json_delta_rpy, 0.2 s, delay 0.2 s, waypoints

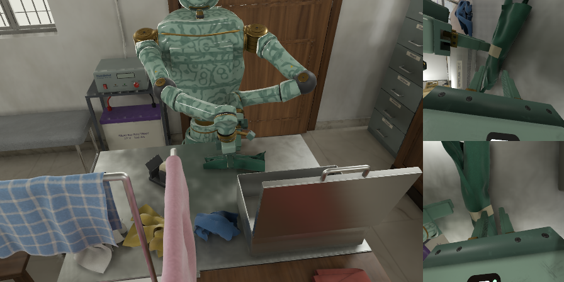R 534 95 49, -7 9 -99, 100 0 -7, 24. L 449 134 57, 84 -1 -54, -54 0 -84, 37. Base. Camera 1381 25 769, -81 0 -59, 3 100 -3

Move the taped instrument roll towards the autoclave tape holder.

{"right": {"position": {"x": -1.1, "y": -0.2, "z": 9.1}, "rotation": {"roll": -0.6, "pitch": 0.4, "yaw": -0.1}}, "left": {"position": {"x": -4.1, "y": 29.3, "z": 14.1}, "rotation": {"roll": -1.6, "pitch": 14.0, "yaw": -1.8}, "grip": 0.48}}
